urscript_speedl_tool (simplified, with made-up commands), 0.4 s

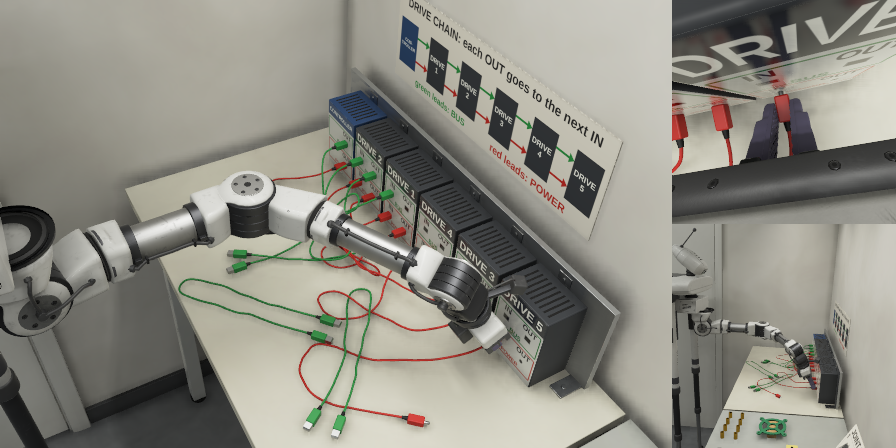R 282 996 788, 42 88 23, 47 0 -88, 14. Base. Camera 1053, 1 68 74, 100 -1 0

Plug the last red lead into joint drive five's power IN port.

speedl(in_tool([0.009, 0.001, 0.007, 0.01, 0.00, 0.00]), a=5)
rq_move(255)
set_base([0.000, 0.000, 0.000])
